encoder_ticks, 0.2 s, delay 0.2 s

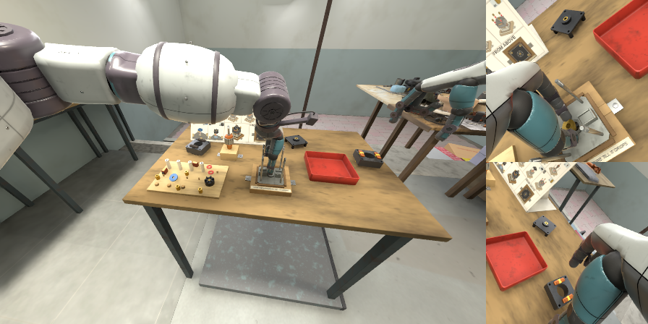R joints -15 104 66 100 105 -65 -6, 725 -450 219, 0 1 -100, 87 49 0, 63, tips 21 1 153, 21 114 155, 9 55 93. L joints 142 27 -102 109 78 -74 77, 699 -56 65, -23 3 -97, -96 13 23, 6, tips 23 -39 153, 24 -75 154, 9 -56 79. Torso joints 275. Base. Head 4 38. Camera 266 6 417, 79 6 -61, 7 -100 0
1876,3232,2802,3191,3243,1311,1984,63,21,1,153,21,114,155,9,55,93,3660,2356,884,3291,2935,1202,2928,6,23,-39,153,24,-75,154,9,-56,79,275,0,0,2048,2097,2479

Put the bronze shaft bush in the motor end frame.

1877,3232,2803,3190,3243,1310,1984,63,21,1,153,21,114,155,9,54,92,3657,2358,887,3293,2931,1201,2931,0,24,-53,149,26,-63,150,9,-56,79,274,0,0,2048,2096,2479
